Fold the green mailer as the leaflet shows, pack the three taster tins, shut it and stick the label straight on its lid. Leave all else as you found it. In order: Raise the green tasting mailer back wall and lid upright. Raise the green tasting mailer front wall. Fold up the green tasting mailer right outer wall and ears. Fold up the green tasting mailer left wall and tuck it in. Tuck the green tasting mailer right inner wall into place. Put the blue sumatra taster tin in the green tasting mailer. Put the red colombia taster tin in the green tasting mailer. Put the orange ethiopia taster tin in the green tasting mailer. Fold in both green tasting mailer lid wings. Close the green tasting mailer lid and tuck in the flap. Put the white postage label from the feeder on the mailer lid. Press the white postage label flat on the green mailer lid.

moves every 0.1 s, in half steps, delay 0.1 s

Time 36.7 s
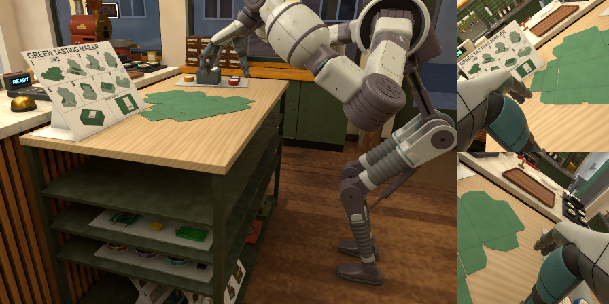C523 R501562672501600500406501534119t521486652i530630654m506630655e596542748 L497548536500600500594500466119t521513652i530370654m506370654e593555462

hold
R500492500e499520488 L500492500
R500474500e497544470 L500476500e505466494
R500456500e498548452 L500456500e508442488
R500446500502500501500e498538445 L500446500501500503500e508430488
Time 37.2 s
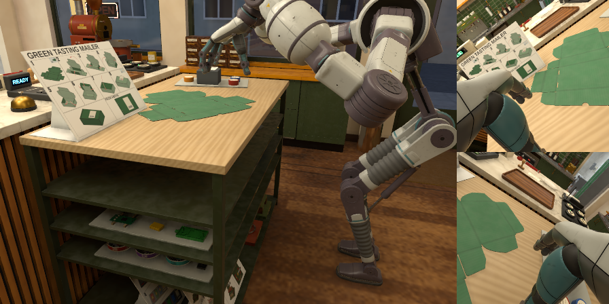C523 R501559672501600499406501534119t521486652i530630654m506630655e596546746 L497544536500600500594500466119t521513652i530370654m506370654e593552461

R500448500e498530443 L501446498e507434490
R500460500e500530442 L501458498500500500500e508442493
R500480500e505534442 L500476500e507454495
R500500500501502498500e504542448 L499496502499500497500
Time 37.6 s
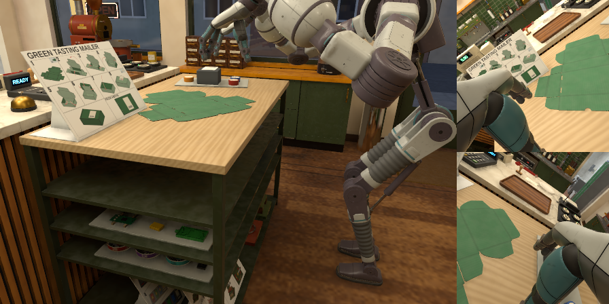C523 R501548672500600499406500534119t521486652i530630654m506630655e596552734 L497534536499600500594501466119t521513652i530370654m506370654e594538459

Re502532470
hold
hold
hold
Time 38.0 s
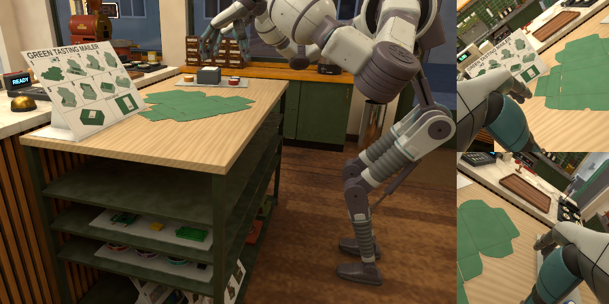C523 R501549672501600500406501534119t521486652i530630654m506630655e596558728 L497534536500600499594499466119t521513652i530370654m506370654e595535459

hold
R500500500 B500501500
B499505501
B497510501
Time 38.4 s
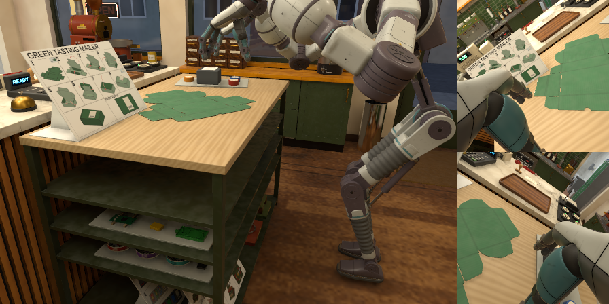C523 R501549672501600500406501534119t521486652i530630654m506630655e596558727 L497534536500600499594500466119t521513652i530370654m506370654e595535459

B496515502
B495519502
B494523503
B493527503
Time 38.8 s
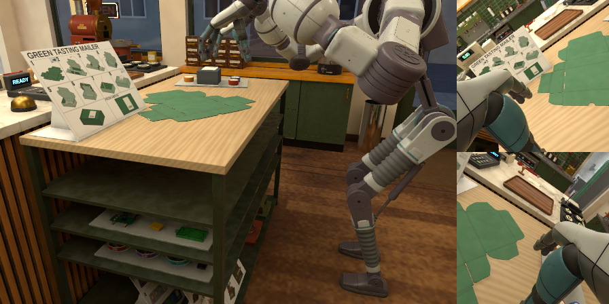C523 R500549664501600500406501534119t521486652i530630654m506630655e595558722 L497534528500600499594500467119t521513652i530370654m506370654e595535453

B492530503
B491533504
B490536504
B489538505
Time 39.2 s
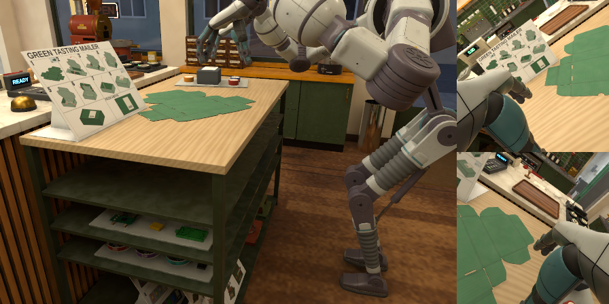C523 R498549650501600500406501533119t521486652i530630654m506630655e593558709 L497534514500600499595500468119t521513652i530370654m506370654e596535440

B489539504
B489540505
B489540505
B489540505
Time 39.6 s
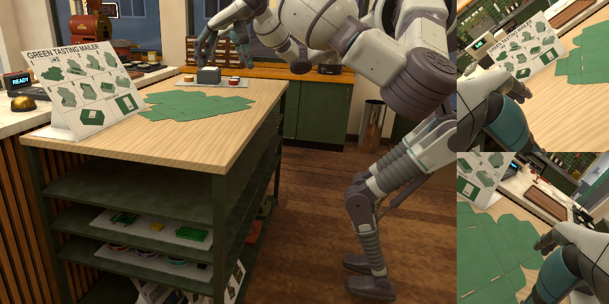C523 R497549630501600500405501532119t521486652i530630654m506630655e591558691 L497534495500600499595500469119t521513652i530370654m506370654e597535422

B489539504
B490538504
B490537504
B491534504
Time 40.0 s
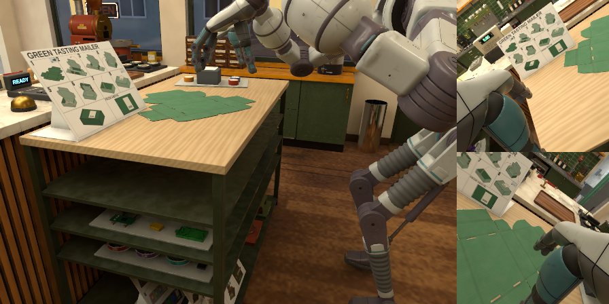C523 R495549612501600500405501531119t521486652i530630654m506630655e588558674 L497534476500600499595500470119t521513652i530370654m506370654e598535405

B492531504
B493528504
B493524503
B494520502
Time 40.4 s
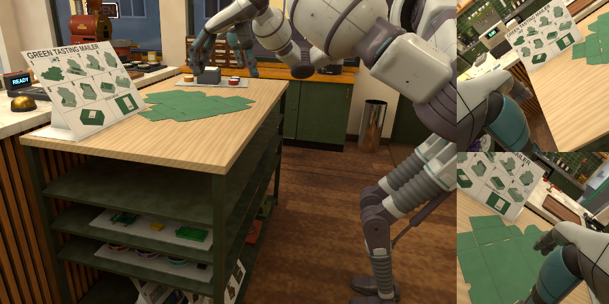C523 R494549597501600500404501529119t521486652i530630654m506630655e586558659 L498534461500600500596500471119t521513652i530370654m506370654e599535391

B496515502
B497511501
B498506501
hold
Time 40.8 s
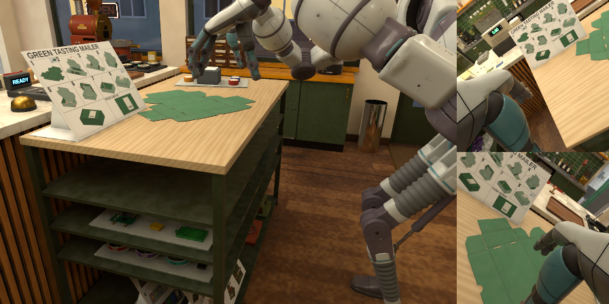C523 R494549590501600500404501529119t521486652i530630654m506630655e586558652 L498534454500600500596500472119t521513652i530370654m506370654e600535383

hold
hold
hold
hold
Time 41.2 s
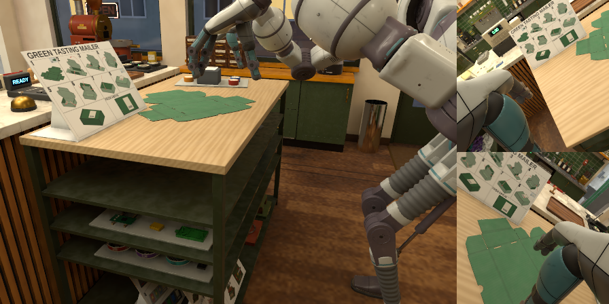C523 R494549590501600500404501529119t521486652i530630654m506630655e586558651 L498534454500600499596500472119t521513652i530370654m506370654e600535383

hold
R498514530501506503500t500503501i500497501m500497500 L481508533501502503500t500497501i500503501m500503500
R498528562504510506500t500506501i500494501m500493500 L464516567503506504500t500494501i500506501m500507500
R497534577504512506500t500509501i500491501m500490500 L459520578t500491501i500509501m500510500e465424494
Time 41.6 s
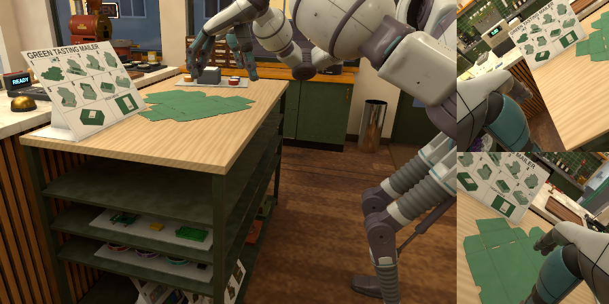C523 R494551593500600501405499531119t521488652i530628654m506629654e586558652 L496535458499600500596501471119t521512652i530372654m506371654e599533382

R496528565504510506500t500510500i500490500m500489500 L464518567503504504500t500490500i500510500m500511500e461478511
R498524553504510506500t500510500i500490500m500489500 L468516555503504504500t500490500i500510500m500511500e451550536
R498526548504510506500t500511500i500490500m500489500 L466520554504506504500t500489500i500510500m500511500e443578552
R497530563504512506500t500511500i500490500m500489500 L458520570504506506500t500489500i500510500m500511500e433570562
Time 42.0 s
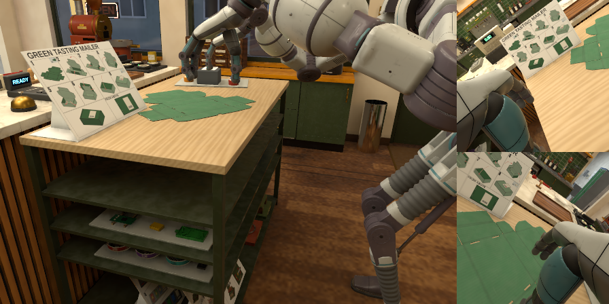C523 R493556606495600503408494538094t522501653i530615655m506615654e594561659 L489539471498600501595502468094t522499653i530385655m506385654e590528385

R496538583504514506500t500511500i500489500m500489500 L450524589502506505500t500489500i500511500m500511500e426566570
R497542595504516509500t500511500i500489500m500490500 L447526601502506505500t500489500i500511500m500510500
R497542595504516511500t500506500i500497500m500498500 L444526602502508505500t500494500i500503500m500502500
R499542591506516510500t500499500m500499500e554512536 L446526598504508506500t500501500m500501500
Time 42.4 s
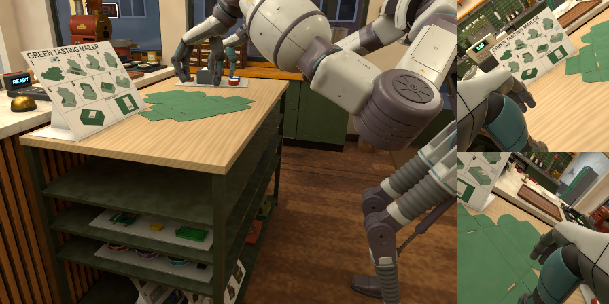C523 R492564623491599507412489547067t522514653i530601655m506602654e603564665 L478544489495600503593506464067t522486653i530399655m506398654e575542399

R498540589506516510500t499500500i500499500m500498500e550508534 L447526596504508506500t499500500i500501500m500502500
R498540589506516510500t500502500i500498500m500499500e548508529 L447528596503506508500t500498500i500502500m500501500
R499544591504516509500t501513499i500492499m500496499e548512524 L446528598503506508500t501487499i500508499m500504499
R498544593506516510500t500501500i500499500m500499500e546510523 L447528596504508506500t500499500i500501500m500501500
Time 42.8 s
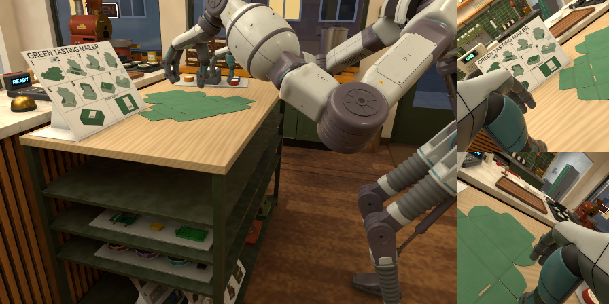C523 R491572641485598512419481556065t521515653i530601655m506601654e613566672 L467549508492600505591510459065t521485653i530400655m506399654e562551416

R498540584504516509500t500502500i500498500m500498500e541508521 L448528595504508506500t500498500i500502500m500502500
R499524555503510508500t499496500i500502500 L447528592504506506500t499504500i500498500m500500501
L446528594504506506500
Rt500498500 L446526594504508506500t500502500
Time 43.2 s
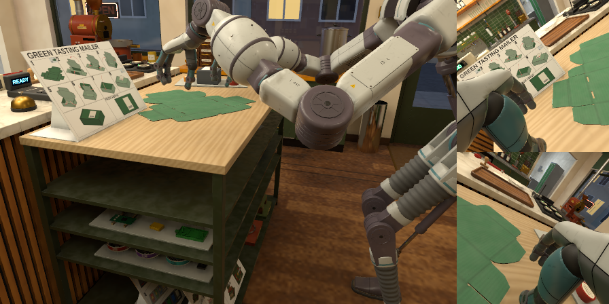C523 R491579656481597515425476562060t521518653i530598655m506599654e621567676 L456555528489599507588513455060t521482653i530402655m506401655e553557433

Rm500501500 L447528596503508508500
L445528595504506509500
L447530596505506507500
L446530594504506506500
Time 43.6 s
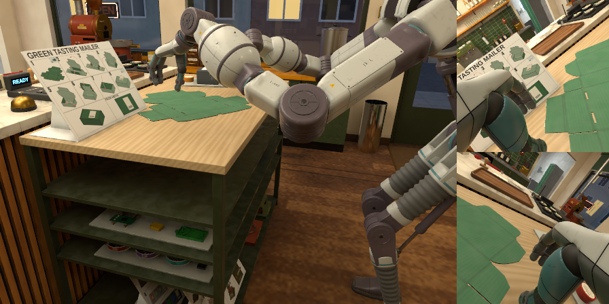C523 R491579655481597515426476562062t521517653i530599654m506599654e621568676 L445560548486598510585517450062t521483653i530401654m506401655e546559450

R500500500 L446528594503506508500
L445528595503508508500
L445528595505508507500
L446530594505506507500
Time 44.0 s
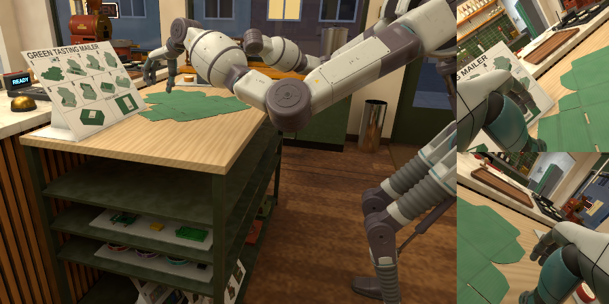C523 R491579655481597515426476562062t521517653i530599654m506600654e621568676 L434565568483598512581521446062t521483653i530401654m506401655e540559468

L446530594505506507500
L446530594503506508500
R500500500 L443528595503506508500
L445530595504506506500
